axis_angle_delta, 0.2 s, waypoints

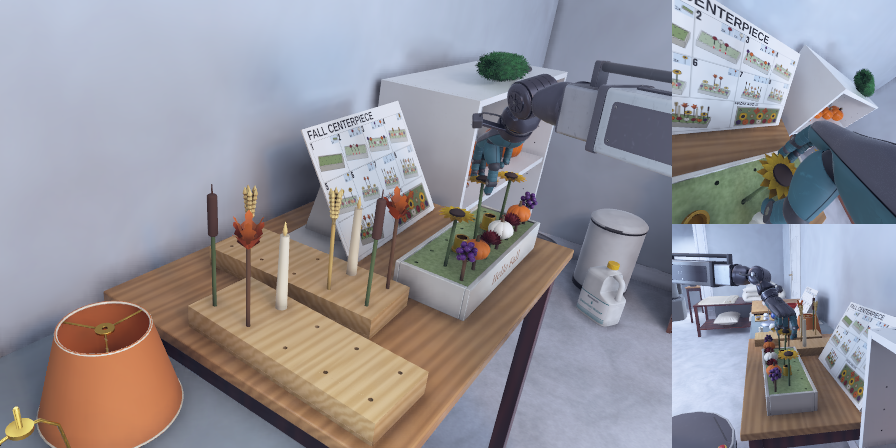R 388 -548 197, 0 0 -100, 26 -97 0, 56, tips 15 11 122, 24 81 124, 6 82 123, -9 30 74, -18 32 66. Base. Camera 509 574 579, 14 -89 -42, -98 -19 9

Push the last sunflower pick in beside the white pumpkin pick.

position: -0.5 0.6 -1.0; gripper: 5.3; thumb: 0.0 0.2 0.0; index: 0.0 -0.3 0.0; middle: 0.0 0.0 0.0; ring: 0.0 0.0 -0.1; little: 0.1 0.0 0.0
base: 0.0 0.0 0.0
